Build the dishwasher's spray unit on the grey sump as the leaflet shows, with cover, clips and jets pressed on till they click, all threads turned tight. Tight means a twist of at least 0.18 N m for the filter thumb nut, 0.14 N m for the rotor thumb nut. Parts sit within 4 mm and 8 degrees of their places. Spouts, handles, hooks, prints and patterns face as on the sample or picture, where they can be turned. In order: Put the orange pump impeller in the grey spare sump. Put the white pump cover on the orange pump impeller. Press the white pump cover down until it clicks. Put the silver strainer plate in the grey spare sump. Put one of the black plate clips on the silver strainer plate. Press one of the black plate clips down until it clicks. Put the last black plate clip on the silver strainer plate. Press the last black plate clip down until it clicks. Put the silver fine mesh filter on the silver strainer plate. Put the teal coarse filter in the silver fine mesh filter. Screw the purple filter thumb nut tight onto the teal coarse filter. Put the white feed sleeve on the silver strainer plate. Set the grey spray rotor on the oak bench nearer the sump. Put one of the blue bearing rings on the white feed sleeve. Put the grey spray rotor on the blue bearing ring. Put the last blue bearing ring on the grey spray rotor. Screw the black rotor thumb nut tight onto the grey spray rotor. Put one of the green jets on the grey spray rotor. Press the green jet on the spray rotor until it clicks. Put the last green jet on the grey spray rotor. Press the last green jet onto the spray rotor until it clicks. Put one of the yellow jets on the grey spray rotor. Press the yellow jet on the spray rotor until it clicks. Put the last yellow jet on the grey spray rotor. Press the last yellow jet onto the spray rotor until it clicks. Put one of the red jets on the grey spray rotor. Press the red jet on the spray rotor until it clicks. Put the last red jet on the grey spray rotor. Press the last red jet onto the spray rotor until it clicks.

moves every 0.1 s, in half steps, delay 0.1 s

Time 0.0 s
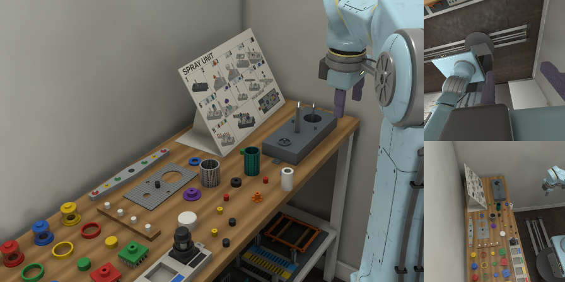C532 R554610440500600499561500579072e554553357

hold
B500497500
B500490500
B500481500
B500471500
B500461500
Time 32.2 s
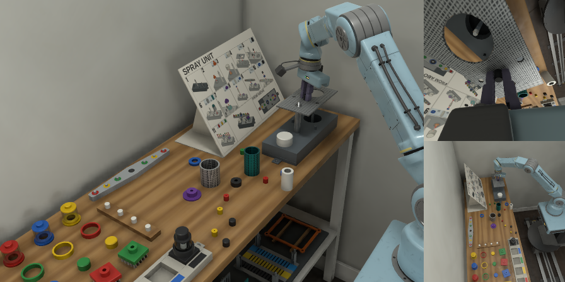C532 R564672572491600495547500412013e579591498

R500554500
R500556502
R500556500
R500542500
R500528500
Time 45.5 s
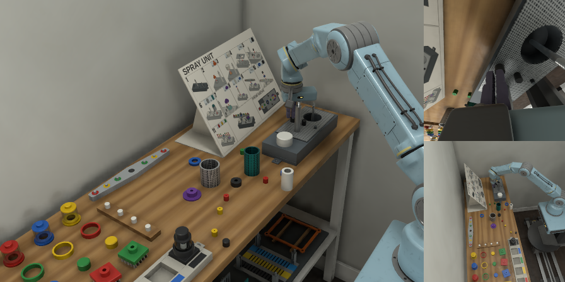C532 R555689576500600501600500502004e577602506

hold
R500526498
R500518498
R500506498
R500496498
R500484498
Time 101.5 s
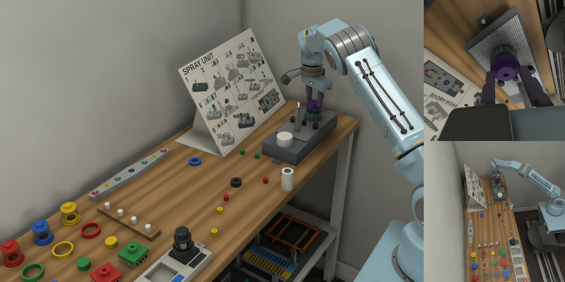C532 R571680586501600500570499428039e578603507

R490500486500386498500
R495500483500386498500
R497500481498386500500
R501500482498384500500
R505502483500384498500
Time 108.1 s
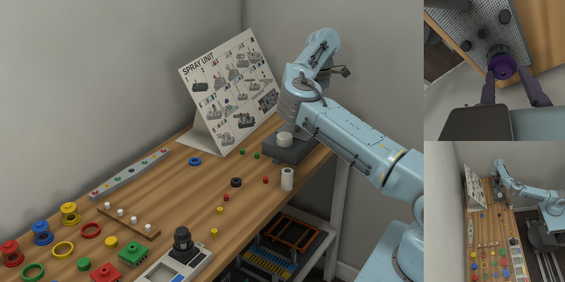C532 R577681579499600500447500585039e548634503

hold
R500498500500488500500e500504502
R504498499500470500500e500506502
R508500499500452500500
R511502504500436500500
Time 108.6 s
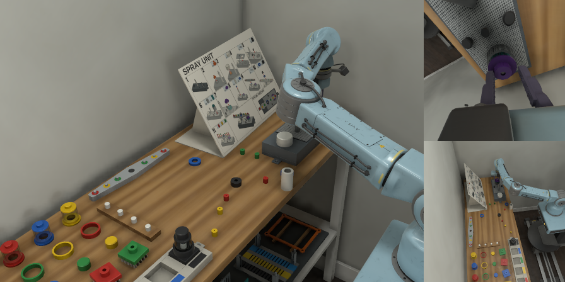C532 R577680579499600500431500572039e548634503

R509502508500424500500
R508502512498414498500
R508500514500410498500
R503500515500406498500
R500500514500412500500
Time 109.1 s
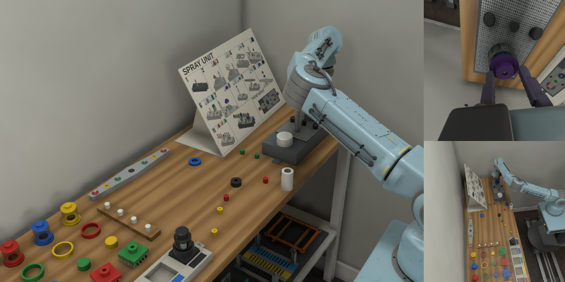C532 R579680582500600499400500501039e554625504

R498500514498420500500
R497500508500434498500
R493500503500448498461
R492500501500468500500
hold
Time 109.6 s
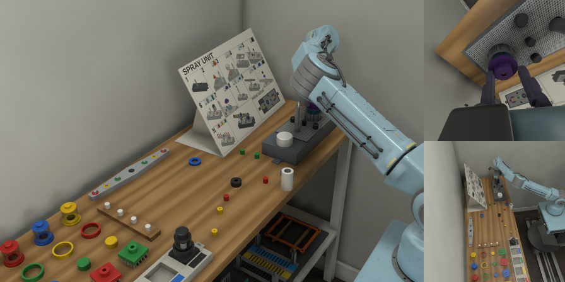C532 R578680584500600499415500447029e557620505

R498500500500498500500
hold
hold
hold
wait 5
R500502500500512500500
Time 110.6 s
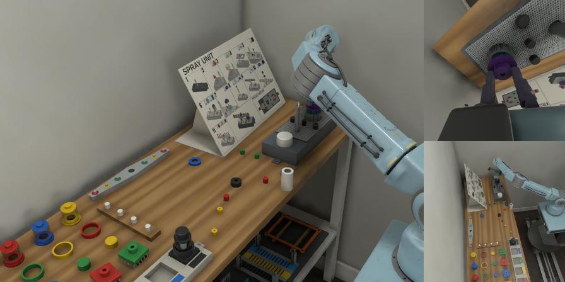C532 R577680584500600499416500446028e557620505

R500502498500524500500
R501502496500532500500
R501502496500532502500
R499502496500522502500
hold
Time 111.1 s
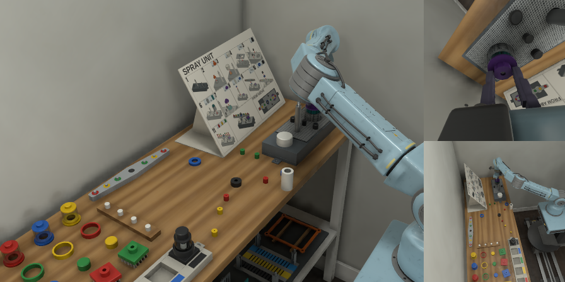C532 R578680584500600499407499464029e556621505

hold
R498502498498504500510
R498502498498504500508
hold
hold
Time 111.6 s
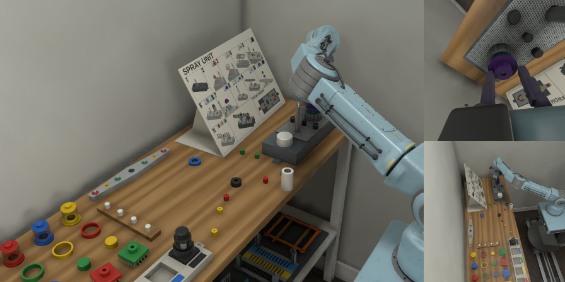C532 R578680583500600499406500466037e556621505

R498498500
R500484500
R501468496
R502466478502492500500
R501478458500482500500
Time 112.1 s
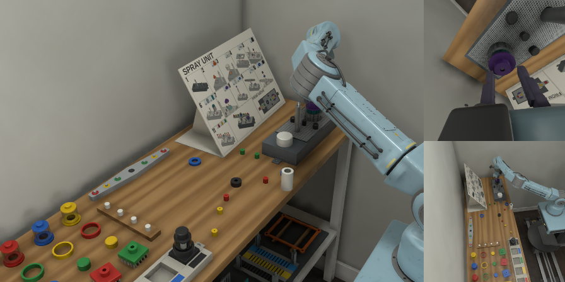C532 R578675580500600499407500462037e556618503

R498494433500472500500e462460449
R497506414500466500500e455456435
R489512403500464500500e454452427
R483512403500462500506
R472512408500462500500
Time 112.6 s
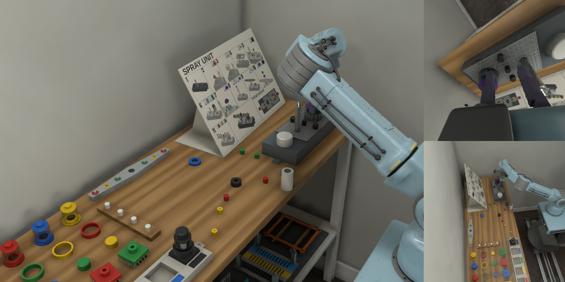C532 R576676559500600500422500437037e545605485

R466512417498464498500
R463512424498464498500
R461512432500464500500
R457512433500464500500
R451512430498462500500
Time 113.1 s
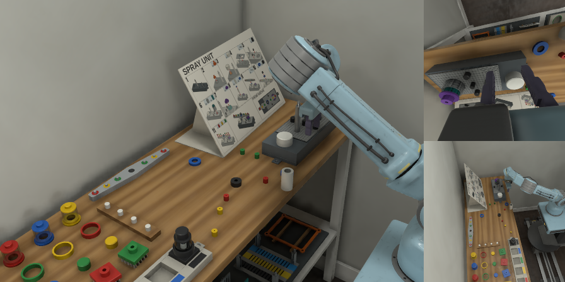C532 R566679539500600500448500415043e539596467

R448510430500462500500
R446512429500462500500e486480432
R444512427500462500500e486484432
R444512429500464500500
R445510431500466500500
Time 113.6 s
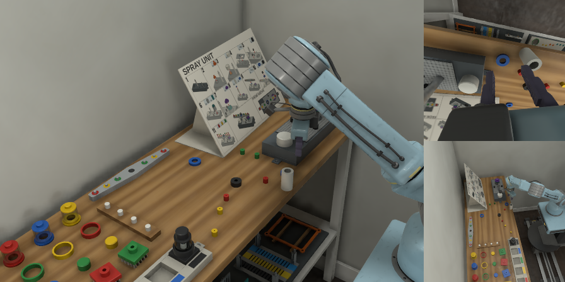C532 R551682519500600501482501402043e536590449

R450512438498468500500
R467514458498478500500
R483516479500488500500
R493512493
R498508500
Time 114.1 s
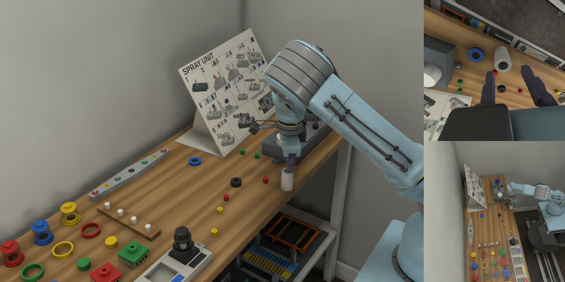C532 R543686509500600500499500400043e535589441

hold
hold
R500500500
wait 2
R500510500
R500520502
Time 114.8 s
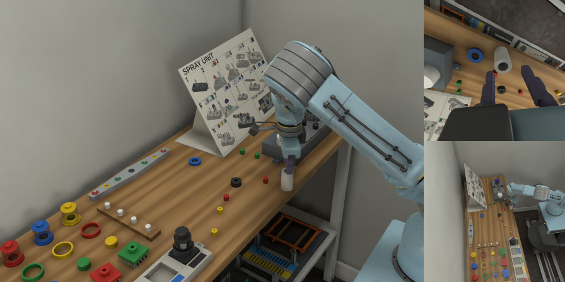C532 R543687510500600500499500400043e535590442

R499524504
R500522502
R500520500
R500516500
R500510500
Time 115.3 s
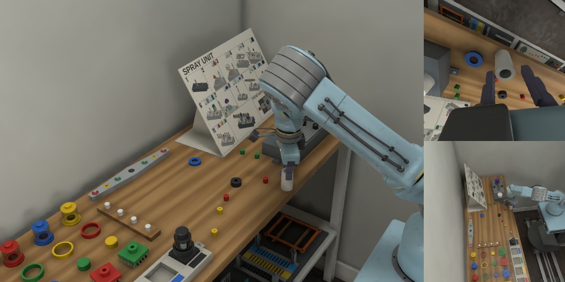C532 R543693510500600500499500400043e532593444

hold
hold
R500500500500500500487
hold
hold
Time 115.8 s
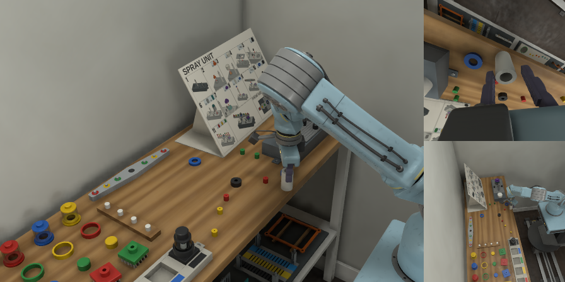C532 R543693510500600500499500400035e532593444

hold
R500500500500500500497
hold
hold
R500478500
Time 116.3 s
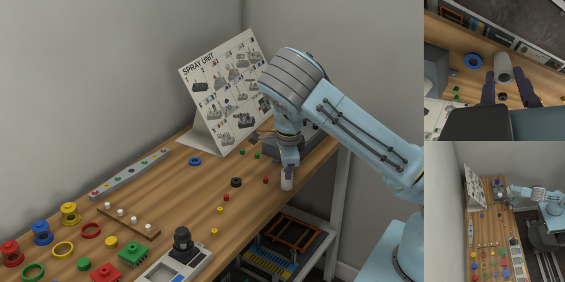C532 R543693510500600500499500400031e532593445

R500454502
R504432511500498502500
R507420528500492500500
R512426547500482500500
R515440562500472500500
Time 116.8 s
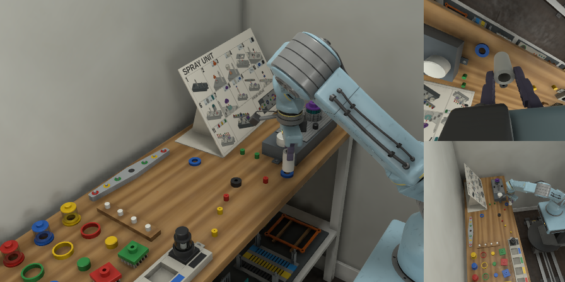C532 R544676516500600500506500400031e540584444

R519450575500466500500
R520454581502464500500
R520456583502466500500e530498562
R520456583500466500500e530504562
R520456583500466500500e533506565
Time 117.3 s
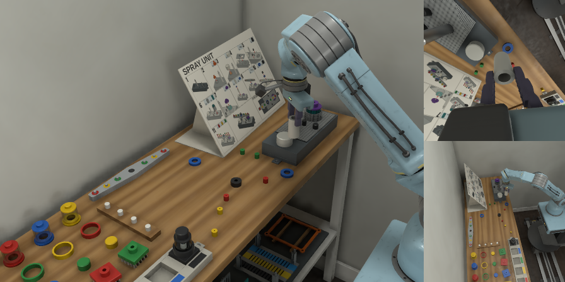C532 R549663537499600500538500407031e549582461

R520454583500466502500e535506565
R520454581500466502500
R520458581502466500500
R517466574502468500500
R513476561500472500500
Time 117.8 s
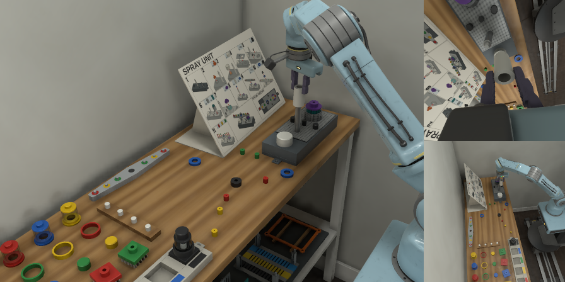C532 R555652559498600499565501424031e559585478

R509496538500482500500
R503514515
R499516504
R500510502
R500504500
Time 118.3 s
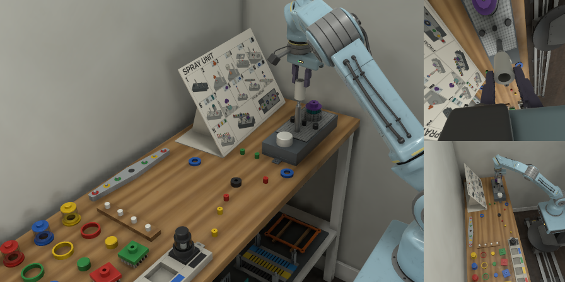C532 R556653565498600499571501429031e561588484

hold
hold
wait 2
R498514498
R496528497
R496528499
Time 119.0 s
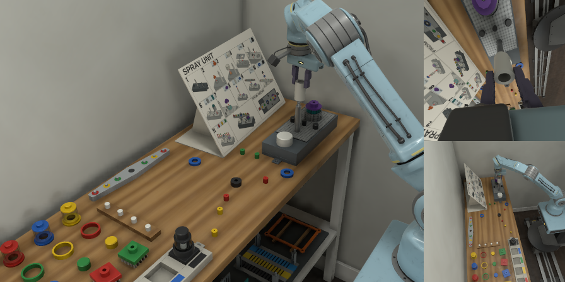C532 R556655564498600499571501429031e560589484

R500524500
R502524500
R500528500
R498538500
R498550500
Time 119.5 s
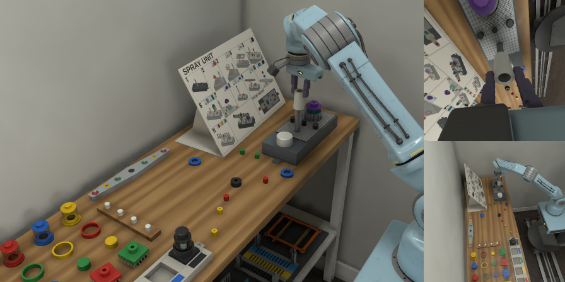C532 R556663564498600499571501429031e558591485

R500556500
R502554502
R500552500e484524509
R500546500
R500534500
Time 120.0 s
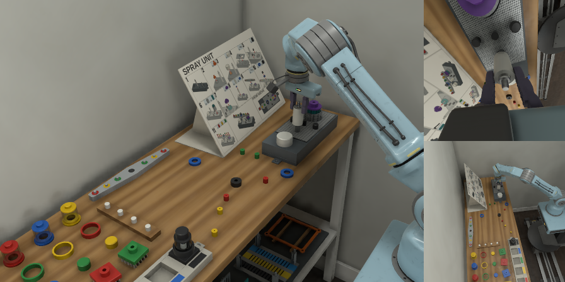C532 R555678564498600499571501429031e555597488

R502520500
R500510500
hold
hold
R500500500500500500507
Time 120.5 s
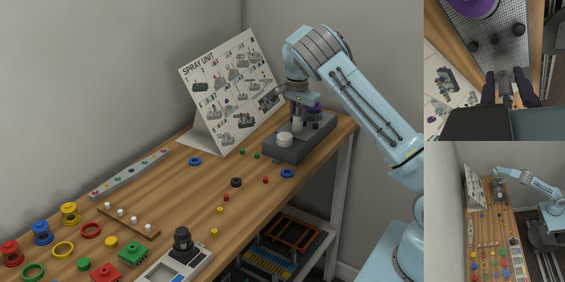C532 R556681564498600499571501429031e554598488

hold
hold
hold
R498490502
R497472504
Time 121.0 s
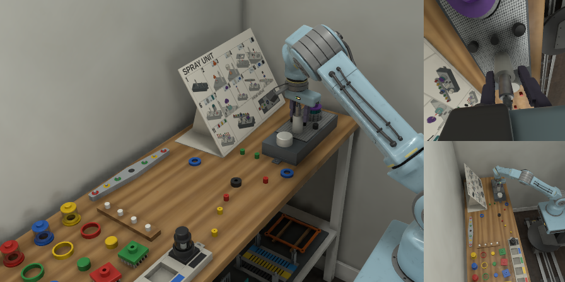C532 R556681564498600499571501429038e554598488

R498452502
R498440500
R494442487500496500500
R489454470500488500500
R484482451500480500511
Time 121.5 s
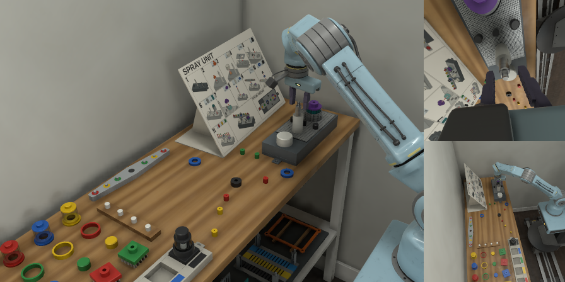C532 R554668563498600499572501431038e557591483

R477518435500474500500
R473544426500470498500
R473552424500468498500
R473554424500468498500e481488458
R473554426500468500500e482492462
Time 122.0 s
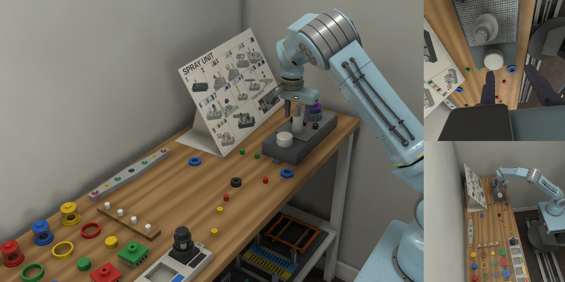C532 R548675544499600500588501452049e553584471

R473554426500468500500
R475552426500470498500
R475556433500474498500
R480562450500480498500
R491558470500486500500
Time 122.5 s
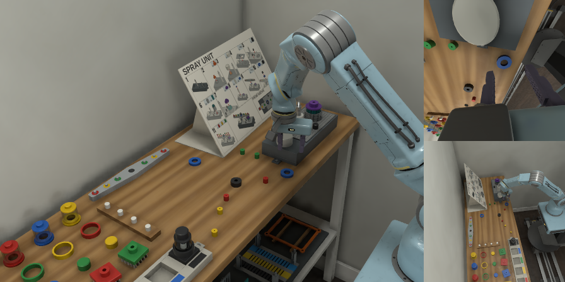C532 R541691525500600500598500478049e549584465

R496538487
R499522496
R500514500
hold
R500502500
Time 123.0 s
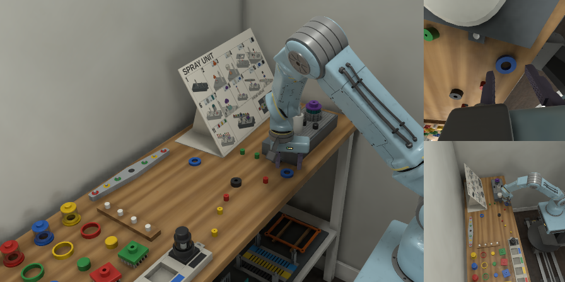C532 R540699522500600500598500482049e548587467

hold
hold
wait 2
R500510500
R498520498
R498524498
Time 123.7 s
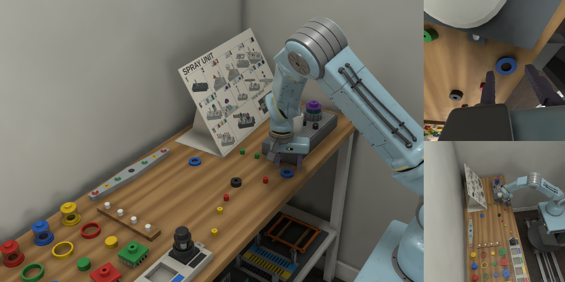C532 R540701522500600500598500482049e547588468

R500518498
R502510500
R500504500
hold
R500500500500500500487
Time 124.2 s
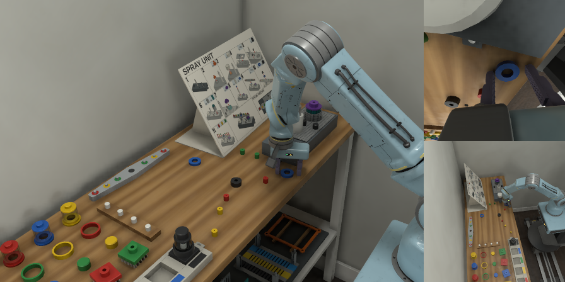C532 R540704522500600500598500482049e546589469

hold
hold
hold
hold
hold
R500474502
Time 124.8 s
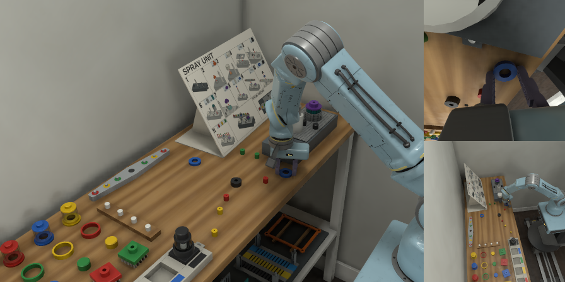C532 R540704522500600500598500482036e546589469

R503448507
R508426522500498500500
R515416541500494500500
R522416561500490500500
R526426572500488500500
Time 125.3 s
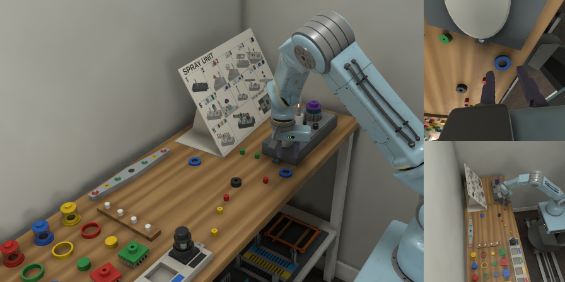C532 R542687528500600500599500485036e554582467

R527430578500488500500
R527430578500490500500
R527430578500490500500
R527434578498488500500
R527446576500488500500e518518546
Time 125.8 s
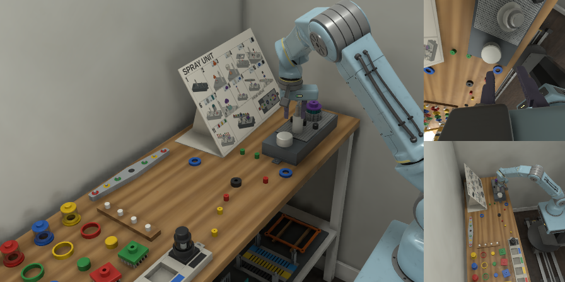C532 R549667549500600500600500496036e562582477

R523466567500490500500
R511494541500494500500
R507516518
R500520502
R500514500
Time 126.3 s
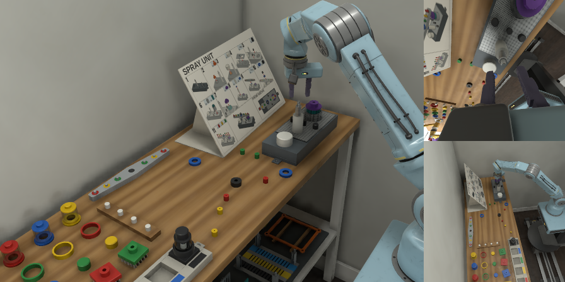C532 R554663561500600499600500502036e564586484

R500506500
hold
hold
R500500500
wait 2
R500516500
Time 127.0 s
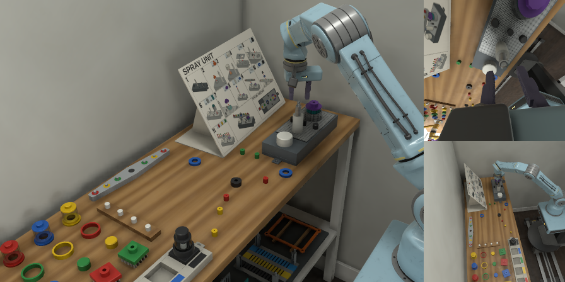C532 R554665561500600499600500502036e563586484

R500530500
R498530500
R500522500
R500528500
R500538500
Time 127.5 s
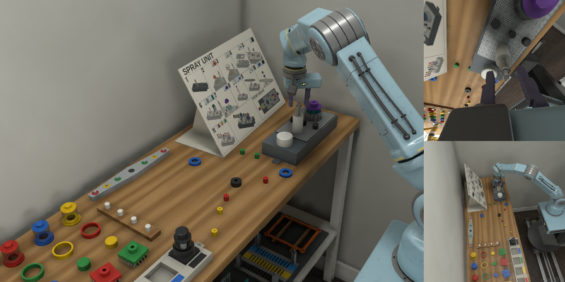C532 R554672561500600499600500502036e562589486

R500534500
R500524500
R500514500
hold
hold
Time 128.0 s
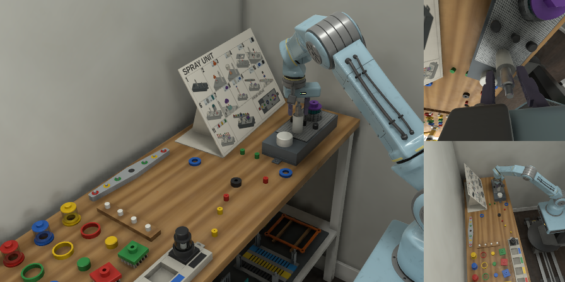C532 R554678561499600499600501502036e561591487

hold
R500498500500500500508
hold
R500500500
hold
R498494500
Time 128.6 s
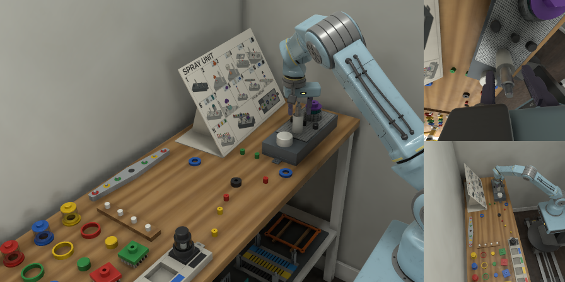C532 R554678561499600499600501502044e561591487

R496480499
R492460497
R491444494
R476436486502496500500
R451442469508488501500
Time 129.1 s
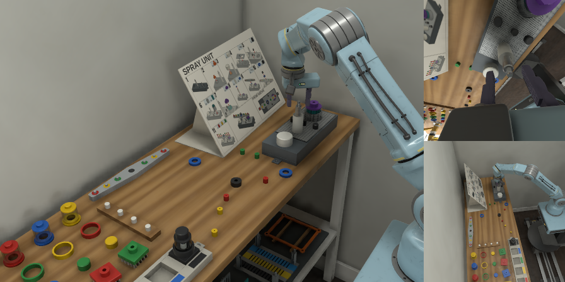C532 R551666560499600500600501503044e562586483

R428456457512482500474
R415474452512480500500
R408494457512482502500
R405506465510484502500e460506462
R400514470512482502500
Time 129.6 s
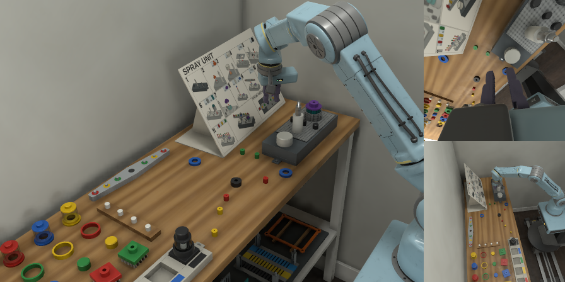C532 R528660548498599511598500520018e555582470

R398520478516478503500
R398524482517474505500
R397526484515474507500
R399528486515476507500
R400530488513478506500
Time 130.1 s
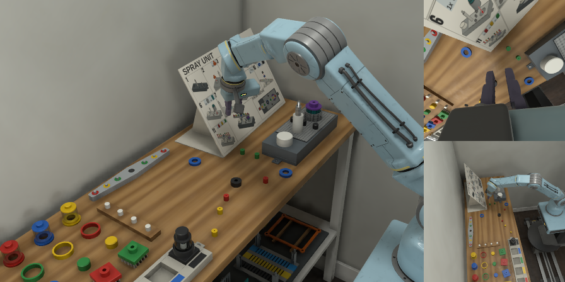C532 R500667543489597523591500541018e545588465

R399532488513480506500
R398532490513480506500
R398530490513480506500
R398532490513480508500
R396532490513478508500
